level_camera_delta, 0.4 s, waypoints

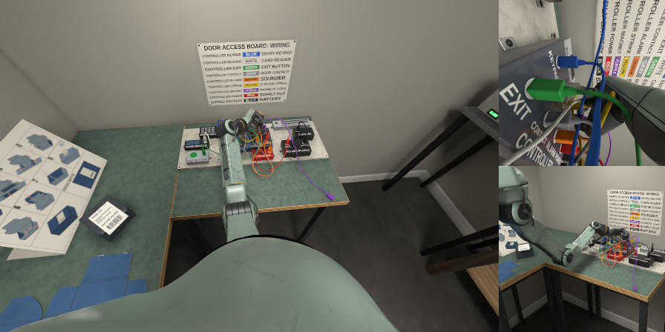R 69 644 721, 79 59 17, -10 -15 98, 0, tips 18 45 147, 23 71 150, 9 54 76, -13 52 67. Base. Head 14 53. Camera 1568, 0 80 60, 100 0 0

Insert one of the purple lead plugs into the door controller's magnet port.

R505516496499500500500t505524490i504473488m500500500r500500500 B500500500 E499500
